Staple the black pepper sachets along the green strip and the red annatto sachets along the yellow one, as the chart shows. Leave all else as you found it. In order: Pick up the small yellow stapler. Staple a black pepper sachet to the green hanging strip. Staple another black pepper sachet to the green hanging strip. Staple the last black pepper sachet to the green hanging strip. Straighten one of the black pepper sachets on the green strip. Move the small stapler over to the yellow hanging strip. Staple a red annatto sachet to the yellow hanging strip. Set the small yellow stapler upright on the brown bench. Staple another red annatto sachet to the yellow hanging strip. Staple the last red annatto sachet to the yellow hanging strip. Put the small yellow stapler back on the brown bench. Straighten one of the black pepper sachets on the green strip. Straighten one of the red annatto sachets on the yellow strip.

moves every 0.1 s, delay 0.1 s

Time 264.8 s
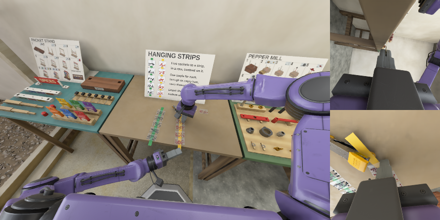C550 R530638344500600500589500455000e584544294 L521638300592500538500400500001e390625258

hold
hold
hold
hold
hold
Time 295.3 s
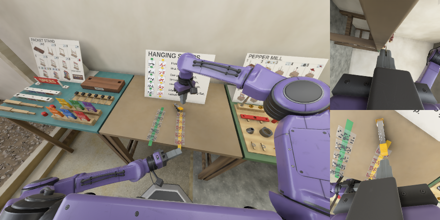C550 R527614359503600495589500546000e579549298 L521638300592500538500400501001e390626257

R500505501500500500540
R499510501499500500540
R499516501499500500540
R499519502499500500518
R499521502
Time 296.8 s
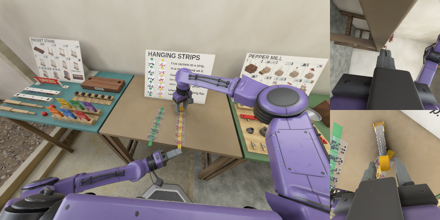C550 R526631360503600493589500546046e578557301 L521638300592500538500400501001e390626257

R500500500500500501460
R500500500500500501460
R500500500500500500475
R500500500500500500500
hold
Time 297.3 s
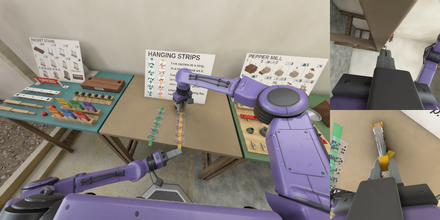C550 R526631360503600493589500546020e578557301 L521638300592500538500400501001e390626257

hold
R496499501
R491499502
R486499503
R482499504
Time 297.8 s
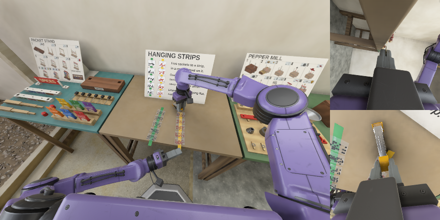C550 R525630360503600493589500546020e576557302 L521638300592500538500400501001e390626257

R481499504
R480500504
R482500504
R484501504
R489500502
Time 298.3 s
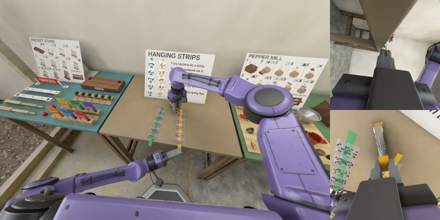C550 R518630362503600493589500546020e569559303 L521638300592500538500400501001e390626257

hold
hold
hold
R500500500
hold
R500499500 L500500500500500500528
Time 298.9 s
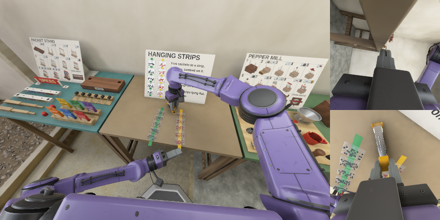C550 R516630362503600493589500546020e568559303 L521638300592500538500400501001e390626257

R500492499
R499484498500497500500e503495498
R497483493500484500500e505495498
R495487488500468500500e508498499
R493493483500454500500e510500499
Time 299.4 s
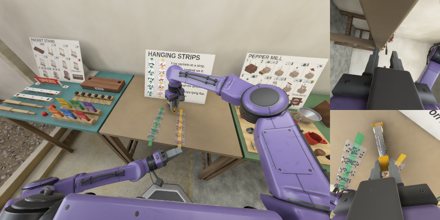C550 R515627361503600494585501552020e569557302 L521638300592500538500400501029e390626257

R492496481500446500500e511502500 L500500499
R491498479500442500500e512504500 L500501494
R490499478500440500500e512506500 L499500487
R490500478501440500500e513507500 L497500476
R489500478501440500500e513510500 L496500469
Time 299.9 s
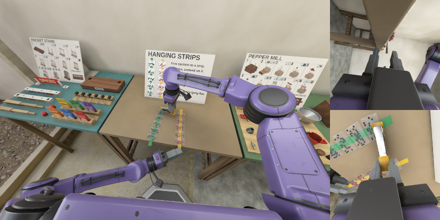C550 R512626354506600497530501595020e573559302 L521638298592500538500400501029e390625255

R489499478501440500500e512512501 L496499469
R489500477500440500500e511513501 L497500473
R489500478500440500500e511515501 L498499482
R490500478500440500500e510515501
R490500480500440500500e509517501
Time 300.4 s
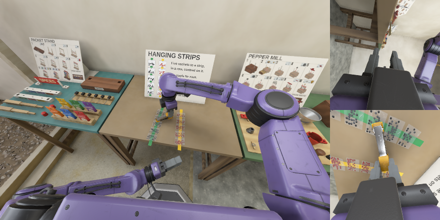C550 R508625345506600503454500589020e578564303 L520638288592500538500400501029e388624251

R491501482500442500500e510517500
R492505483500452500500e506517501
R493509485500464500500
R495513489500478500500
R497514494
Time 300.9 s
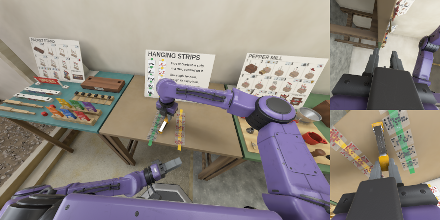C550 R505627339503600506409500542020e580569303 L520638287592500538500400501029e387624251

R499511497
R499507499500499500524
hold
hold
hold
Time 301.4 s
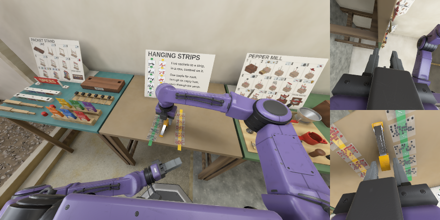C550 R504630338503600506407500536044e580571303 L520638287592500538500400501029e387624251

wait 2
R500495500
R500489499
R500478499
R500471498e501484498
R500470498e501486498
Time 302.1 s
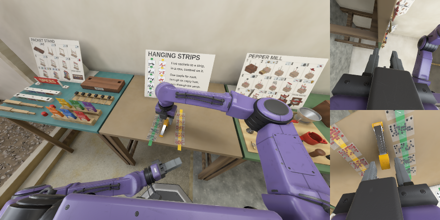C550 R504627337503600506407500537044e580568303 L520638287592500538500400501029e387624251

R499475498
R499484499
hold
hold
hold
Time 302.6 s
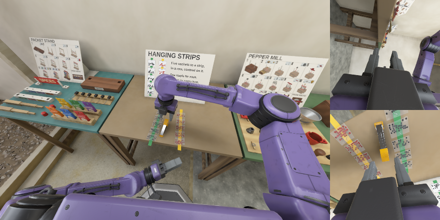C550 R504619337503600506407500537044e580565302 L520638287592500538500400501029e387624251

hold
R496501495500498500460
R490501489499497501460
R479503478498495501461
R470504469497493501500
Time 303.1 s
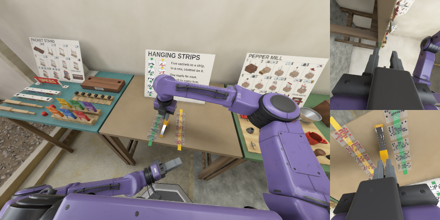C550 R501619334502600506406500534000e579565302 L520638287592500538500400501029e387624251

R463506463496491501500e476504505
R461508460496490501500
R465514464496491501500
R472520471497493501500
R482527481
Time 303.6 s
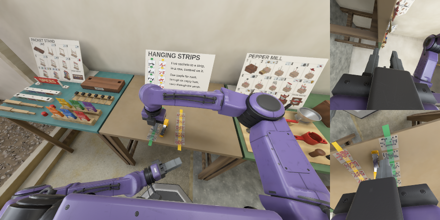C550 R488623321501600501403500524000e570567304 L520638287592500538500400500029e388624251

R490532490e494520502
R495531496499499501500e497521502
R498527498e500519501
R499518499e499514501
R500511499e501507500
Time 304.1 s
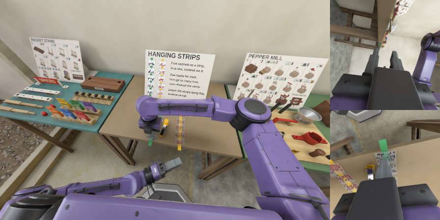C550 R485634319500600500402500522000e568573305 L520638287592500538500400501029e387624251

Re501503500
hold
hold
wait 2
R500502500
R500503500
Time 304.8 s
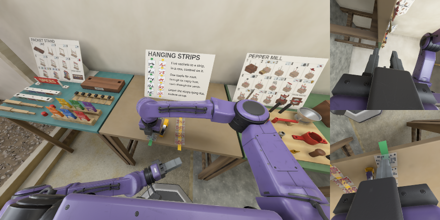C550 R486635319500600500402500522000e568574305 L520638287592500538500400501029e387624251

R500504500
R500505500
R500505500
R500505500
R500505500
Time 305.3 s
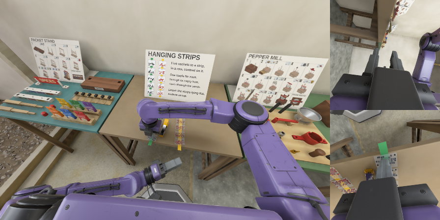C550 R486637319500600500402500522000e568575305 L520638287592500538500400501029e387624251

R500505500
R500505500
hold
R500500500
hold
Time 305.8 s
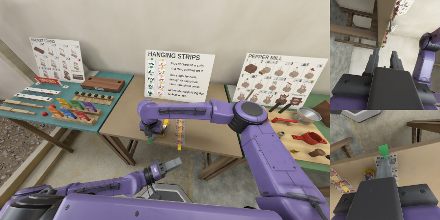C550 R485638319500600500402500522000e568575305 L520638287592500538500400500029e387624251

hold
hold
hold
hold
R500493500
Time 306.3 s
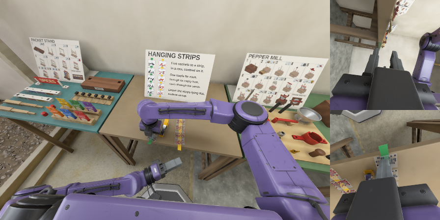C550 R485638319500600500402500522000e568575305 L520638287592500538500400501029e387624251

R501484500500500500516
R503470500
R509462499e509478498
R525467496500498500500e525482496
R543478492500497500500e541491493
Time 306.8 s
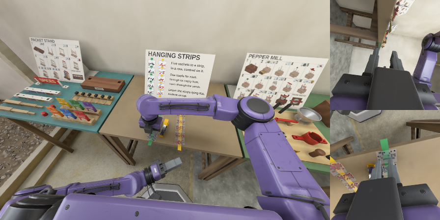C550 R488628318500600500402500521016e571569304 L520638287592500538500400501029e388624251

R557490489500496500500
R565496487500495500500
R567500486500495499500e563502479
R566503486500495499500e561505475
R555511488499496499500e550511477
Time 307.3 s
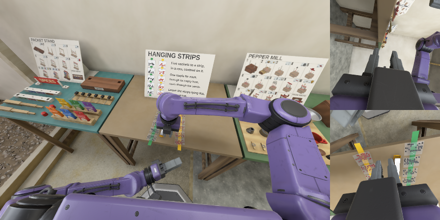C550 R510625314499600501401499516016e593569298 L520638287592500538500400501029e387624251

R542520491499497499500
R526526494
R514526497
R506519499
hold
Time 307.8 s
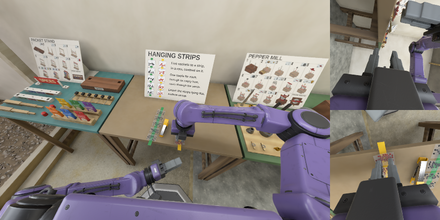C550 R521633312500600500401500513016e603574293 L520638287592500538500400501029e387624251

hold
hold
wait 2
R500501500
R500503500
R500504499
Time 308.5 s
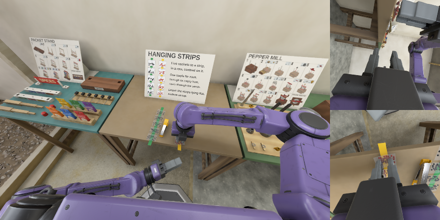C550 R521635312500600500401500513016e603574293 L520638287592500538500400501029e387624251

R500505499
R500505499
R500506500
R500506500
R500506500
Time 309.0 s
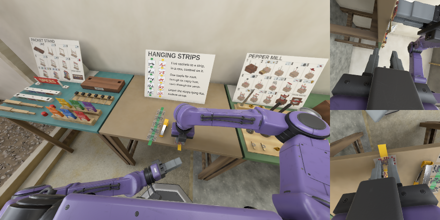C550 R521637312500600500401500513016e603575294 L520638287592500538500400501029e387624251

R500506500
R499506500
hold
R500500500
hold
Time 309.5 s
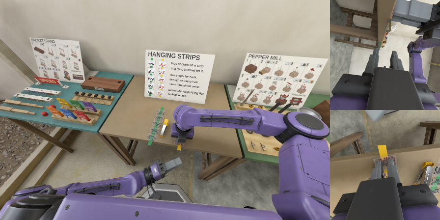C550 R521638312500600500401500513016e603576294 L520638287592500538500400500029e387624251

hold
hold
hold
hold
R500493500
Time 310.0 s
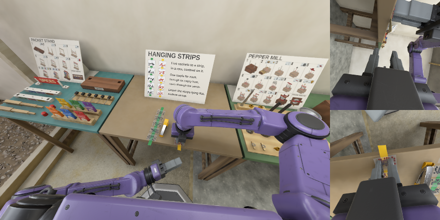C550 R521638312500600500401500513016e603576294 L520638287592500538500400501029e387624251

R501484500500500500540
R505471502500500500540
R512461505500500500540
R525455510500500500513e518478485
R537453515e526481478
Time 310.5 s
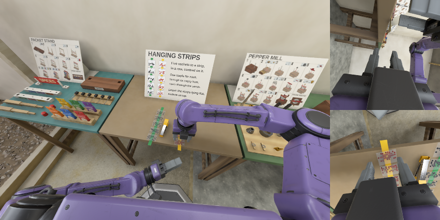C550 R524628313500600500401500513059e605569292 L520638287592500538500400501029e388624251

R547453518e532484472
R552454520
R553455521
R550457520
R542464517
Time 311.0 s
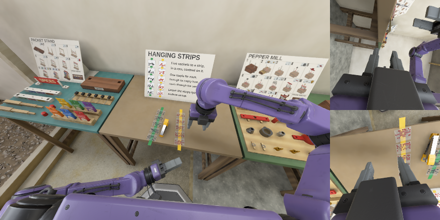C550 R542610320500600500401500513059e616563281 L520638287592500538500400501029e387624251

R532473512
R520484507
R510492504
hold
hold
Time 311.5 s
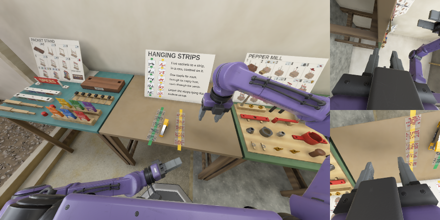C550 R550603323500600500401500513059e619561277 L520638287592500538500400501029e387624251

hold
hold
hold
hold
hold
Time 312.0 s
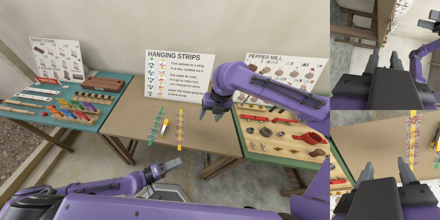C550 R550603323500600500401500513059e619561277 L520638287592500538500400501029e387624251

hold
hold
hold
